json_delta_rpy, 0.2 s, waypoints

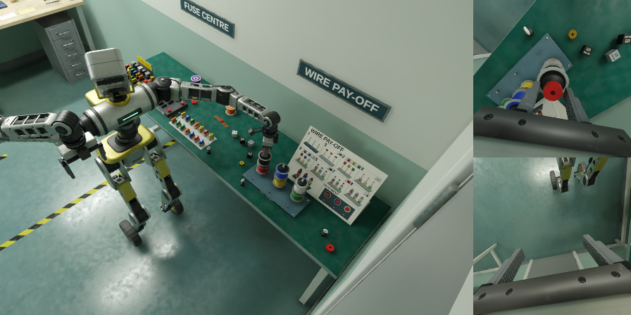R 296 -274 437, 0 0 -100, 0 100 0, 110. L 552 435 183, 0 -1 -100, -58 81 -1, 45. Base. Camera 1122 -408 1315, -43 48 -77, 70 71 4

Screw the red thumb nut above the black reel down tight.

{"left": {"position": {"x": -0.5, "y": -0.4, "z": 0.1}, "rotation": {"roll": 0.0, "pitch": 0.0, "yaw": 27.8}}}
